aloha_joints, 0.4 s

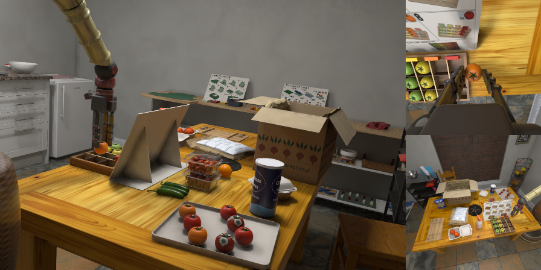R joints -18 23 33 81 0 44 92, 611 189 924, -1 -1 -100, -96 -27 1, 46. Torso joints 251. Base. Camera -201 -967 1302, 76 62 -22, 65 -76 11
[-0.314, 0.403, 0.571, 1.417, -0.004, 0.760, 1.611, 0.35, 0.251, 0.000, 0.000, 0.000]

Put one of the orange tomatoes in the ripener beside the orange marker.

[-0.319, 0.657, 0.447, 1.126, -0.007, 0.911, 1.616, 0.32, 0.251, 0.000, 0.000, 0.000]
